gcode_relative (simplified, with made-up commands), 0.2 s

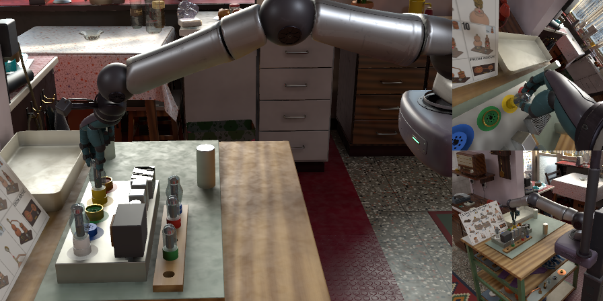R 794 -94 157, 1 -1 -100, 54 -84 1, 18, tips 15 29 124, 25 62 126, 6 63 125, -10 43 56, -22 42 51. Base. Camera 509 1150 703, 0 -92 -39, -100 0 -1

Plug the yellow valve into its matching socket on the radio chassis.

G91 G1 X0.1 Y0.0 Z9.2 A0.0 B0.0 C0.0 S22.4
M100 (thumb) -0.2 -9.7 1.3
M100 (index) 1.0 6.4 1.1
M100 (middle) 0.0 6.1 1.1
